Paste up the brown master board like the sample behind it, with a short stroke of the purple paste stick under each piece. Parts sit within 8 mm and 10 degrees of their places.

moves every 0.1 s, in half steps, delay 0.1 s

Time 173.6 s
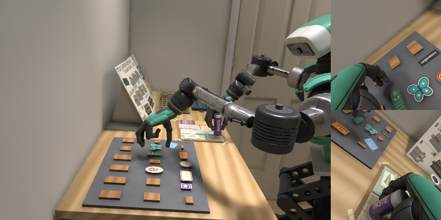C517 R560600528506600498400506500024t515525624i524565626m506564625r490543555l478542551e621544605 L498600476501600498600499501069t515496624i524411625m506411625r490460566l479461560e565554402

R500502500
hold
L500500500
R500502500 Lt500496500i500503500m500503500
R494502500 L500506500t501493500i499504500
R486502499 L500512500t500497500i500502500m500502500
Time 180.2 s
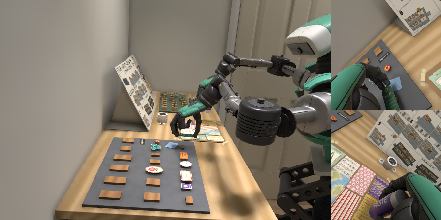C517 R556587577508600498400508503024t515525625i523565626m506564625r490543556l478542551e651544619 L531599503500600498599500489052t515488624i524421625m507421625r490459564l479461558e557553415

R498494540t501507499i499494499r500500501l501500501 L582502566500512500500
R499496528i499495499r500499501 L576504563500512500500e476500568
R499498520t501509498 L572506559501510499500e481500571
R499498511t501508498 L565508554500506497500e484504569
Rt501507499m500499500r500500501 L559512547500506500500e488506565
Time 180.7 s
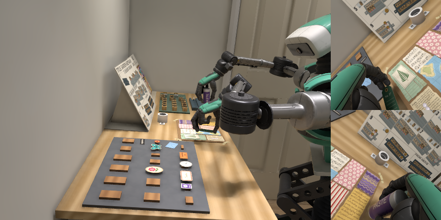C517 R555586584508600498400508503025t515525625i523565626m506564625r490542557l478542552e653544620 L551600519500600498598500481052t515488624i524421625m507421625r490459564l479461558e551554433

Rl500499501 L549520539500504500500m499501500
Rt501509498m500498499 L538524530
Rt501508498 L525526521
Rt501506499i500495499m500498500r500500501 L512530510
Rl501500501 L504526502
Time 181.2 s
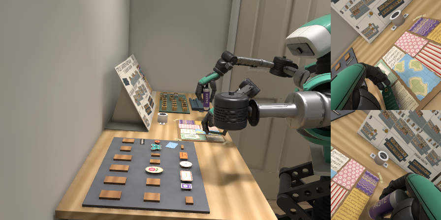C517 R556586584508600498400508503025t515525625i523565626m506564625r490542558l478541553e653545620 L560606527500600498598500479052t515488624i524421625m506421626r490459564l479461558e550557443

Rt501509498m500498499 L500518500
R500498500t501508498 L500510500
Rt500506499
Rm500499500r500499501
Rt501508499m500498500
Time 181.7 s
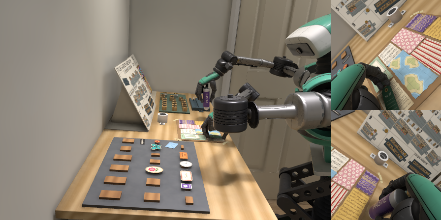C517 R556586584508600498400508503025t514525625i524565626m506564625r490542559l479541553e653544620 L560609527500600498598500479052t515488624i524421625m506421626r490459564l479461558e550560444

Rt501509498r500500499
Rt501507498r500500499 Lt500499500
Rt501505499i499496499 Lt501500500m500501500
Rt501504499m500499499r500500501l500500501 L500496500t500501500i500499500m500499500
Rt501506499m500498499 Lt500502500i500498500m500498500
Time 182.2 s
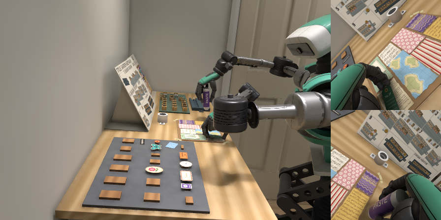C517 R555586584508600498400508503025t515525625i524565626m506564625r490542559l479541554e653545620 L560609527500600498598500479052t515489624i524421625m506421626r490459564l479461558e550560444

Rt501507499 L501492499t500503500i500497500m500497500
Rt501509498i499494498 L501486499t500504500i500495500m500494500
Rt501510498m500497499r500500498l500500499 L499476499t500503500i500495500r500500501l500500501
Rt501509498l500501498 L497464497
R502500496t501510498r500501498 L489458485r500500502e499476482
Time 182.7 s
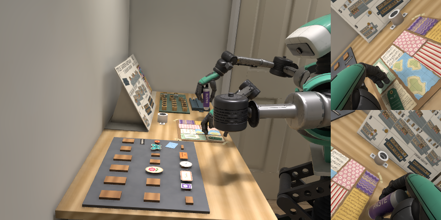C517 R555586584508600498400508503024t515525624i524565626m506564625r490542558l478541553e653545620 L560604526500600498598500479063t515492624i524415625m506415626r490459565l478461559e550558443

R503502492r500501498l500501498 L476458468500498500500e503474459
R504504483t502511498i499493498 L463464447l501500501e509480435
R503508473 L451474431500496500500e515486416
R504518466499498499500t502510498 L441484421500494500500
R504524466t501509498 L436488418500492500500
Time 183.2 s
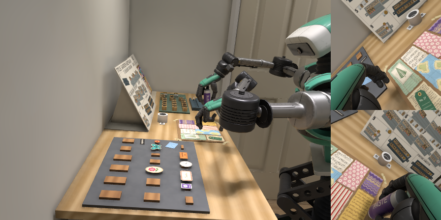C517 R556588579508600498400508502024t515526625i524565626m506564625r490543556l478542551e652545620 L548596512500600499598500482063t515493624i524414625m506414626r490459566l479461560e553553425

R504530475500498500500i499494498 L435494416500492500500
R505532485t501508498 L435498413500490500500
R503530494500498500500 L435500413500490500500
R501524499t501510498 L435500413499490501500e550492427
R500518500t501512498i499493499m500496499 L436498415499490501500
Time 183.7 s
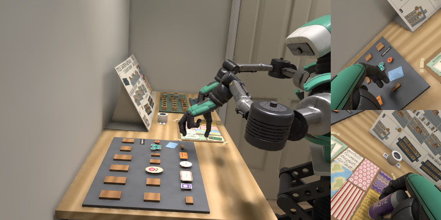C517 R557596575509600498400509501024t515525624i524565625m506564625r490543556l478542551e651547620 L531595489500600499600500490063t515493624i524414625m506414626r490459566l479461560e566553402

R500514500t501514497i498492498 L436498415500490500500
R500514500m500495498 L436500415500492500500
R500510500t501510498i499492498m500496499 L433500415500492500500
R500506500t501508498i499494498m500497499 L435500416500492500500
R501504499t501506498m500498499 L437500419500494500500
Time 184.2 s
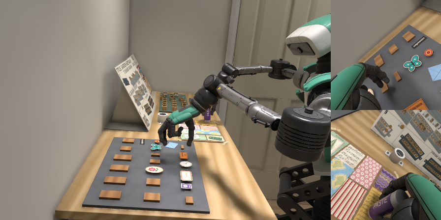C517 R557600576508600498400508501024t515526625i524565626m506564625r490543556l478542551e651548620 L513595466501600498600499498063t515493624i524414625m506414626r490459566l479461560e577552390

R501504499t501505499i499495499r500500501l501499501 L443502425500496500500
Rt501507499r500499502l501499502 L451506434
Rt501512498i499494499m500497500 L459510446
Rt502516497i499492498m500496499r499500500l501500500 L468512459
Rt501514497r499501498l500501499 L479514474
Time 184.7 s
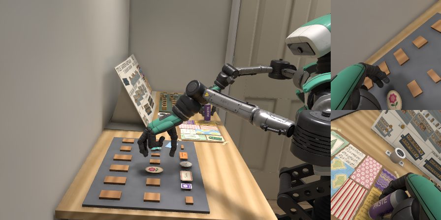C517 R557600575508600498400508501024t515526625i524565626m506564625r490542558l479541553e651548620 L500598449501600499600499500063t515493624i524414625m506414626r490459566l479461560e582552386

Rt501510498i499492498l500501498 L491516487
Rt501508498i499494498m500497499 L497514497
Rt501506499i499495499m500498500l500499500
Rt501505499i499496499m500499500r500499502l501499502
Rt501505499r500499503
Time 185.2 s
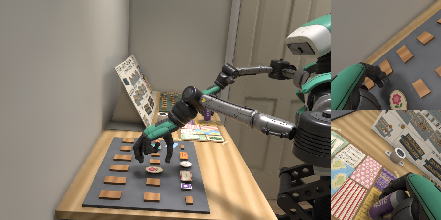C517 R557600575508600498400508501025t515525625i524565626m506564625r490543556l478541551e651548620 L499600447501600498600499500063t515493624i524414625m506414626r490459566l479461560e583553386

Rt501504499r500499503l501499502
R496502501r500499503l500499502 L500502500t500497500i500501500m500501500
R489500499t501506499 L500508500t500493500i499504500m500504499r500500498l500500498
R483500499t501510498i499495499m500498499r500501500 L500516500t500498500i500501500m500501500r500501500l499500500
R482500501t501512497i499494498m500497498r500501498l501501498 L499526501t500501500l500500501
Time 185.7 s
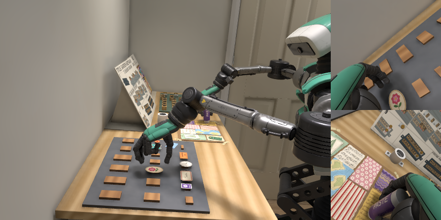C517 R555600575509600498400509501025t515525624i524565626m506564625r490541561l478540555e649548619 L499602447501600498600499500056t515488624i524417625m506417625r490459565l479461559e583553386

R482500501r500501497 L499530501l500500501
R482500501t501510498 L500528500500498500500i500499500
R486496499t501513497i499492498m500495498r500501498l500501498 L500522500
R493490501t501516496i499490497m500493498r500501498e496488498 L501516501
R498478504t501517496 L501508501
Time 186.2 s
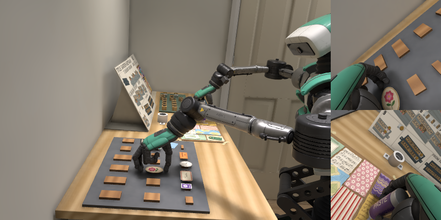C517 R551600575509600498400509501024t515526624i524566625m506564625r490542557l478541552e646548618 L499609447501600498600499501060t515491624i524415625m506416625r490460566l479461560e582554386

R502466511 Lm501499500
R504462526t502515497
R508466544t502514497i498491498m500494498 Lt500501500
R510474553t502512497i498492498m500495498
R509482551t501510498i499493499m500497499
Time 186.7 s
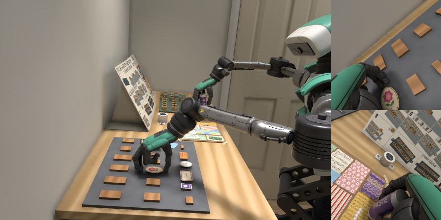C517 R552591584508600498400508501024t515526625i524565626m506564625r490543556l478542551e650545620 L499609448501600498600500501060t515491624i524415625m506415625r490460566l479461560e582554386

R507490540t501508498i499494499
R503494527t501507499i499495499m500498499
R502496514t501505499m500499499r500500501l500500501
Rt501505499i499496499r500499502l501499502 Lt500502500
Rt500504499m500499500r500499503l501499503
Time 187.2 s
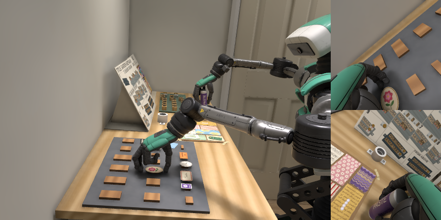C517 R554590590508600498400508500025t515525625i524565626m506564625r490543557l478542552e653546620 L499609448501600498600500501060t515491624i524415625m507415625r490460566l479461560e582554386

R500498500t500505499r500499503l501499503
Rt501508499m500498500 Lm500499500
Rt501509498i499495498r500500499l500500499 Lt500495500i500505500m500505500
Rm500498499 L500502500
Rt501506499 L500500500
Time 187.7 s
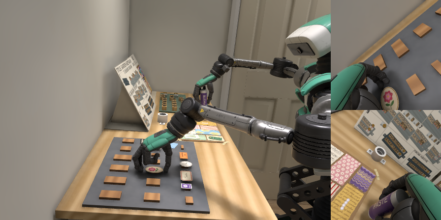C517 R554590590508600498400508501025t515525625i524566626m506564625r490542559l479540554e654546620 L499609448501600498600499501057t515490624i524417625m507418625r490460566l479461560e582554386

Rt501507499 Lt500495500i500505500m500505500
Rt501511498i499493499m500496499 Lt500496500i500505500m500504500
Rt501512497r500501498l500501499 Lt500496500i500505500
L501500499t500499500i500499500m500500499
Rt501509498i499494498l500501498 Lr500499499l500500499
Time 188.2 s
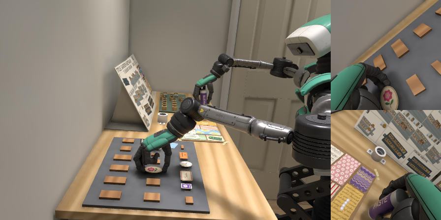C517 R554590590508600498400508501024t515526625i524566626m506564625r490542558l478541553e654546620 L499609448501600498600499501050t515487625i524422625m506422625r490460566l479461560e582554386

Rt501506499m500497499l500500499
Rt501505499i500495499m500498499r500500501l501500501 L500498500t500499500i499500500m500502500
Rr500499502l501499502
Li500501500r500500499
hold
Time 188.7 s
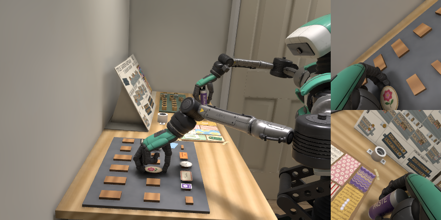C517 R554590590509600498400509501025t515525625i524565626m506564625r490542559l479541553e654546620 L499609448501600498600499501050t515487625i523421625m506422625r490459565l478461559e582554386

Ri499496499r500500501l500500501 Ll501500499
Rt501505499 L500496500
Rm500499499r500500501l500500501 L501494499
L501490499
Rt501506499 L501484501
Rt501508498i499495498m500498499 L501478501
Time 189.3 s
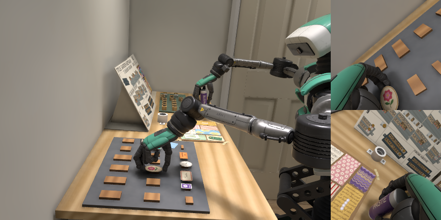C517 R554590590509600498400509501025t515525625i524565626m506564625r490542560l478540554e654546620 L499607447501600498600499501050t515487625i524421625m506422625r490459564l479461558e582554386

Rt501510498m500497499r500500499l500500499 L500472500
Ri499494498r499501498 L500474497
Rt501512497i499492498m500496499l500501498 L501482499
Rt501515497i498491498m500494499r500501498 L500490500
Rr500501498l500501498
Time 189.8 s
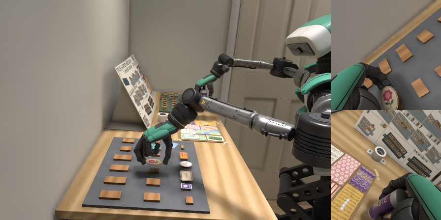C517 R554590590508600498400509501024t515526624i524565626m506564625r490542558l478541553e654546620 L499601448501600498600499501050t515487625i524421625m506422625r490459564l479461558e582553386

Rt502514497m500495498 L500498500
Rt501511497i499492498m500496498
Rt501508498i499494498m500497498r500500499
R500498503t501505499i500495499m500499500r500499500l501500501 L501496501
R499498511i499496499r500499502l501499502 L503492506
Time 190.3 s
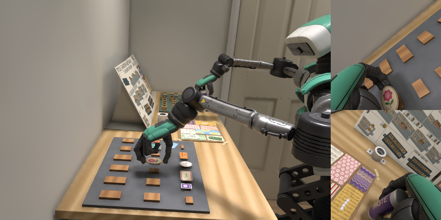C517 R554590590508600498400509501024t515525625i524565626m506564625r490543556l478542551e654546620 L499601448501600498600499501050t515487625i524421625m506422625r490459564l479461558e582553386

R499498523500502500500t501508499i499495499m500498500 L508490517
R498496537 L514492530
R498494551500506500500t501507499m500498499 L521494543
R497494565499514501500t500506499i499495499 L527494556e478496515
R495494578499520501500t500505499i500496499m500499499r500499501l500500501 L534496570e469496525
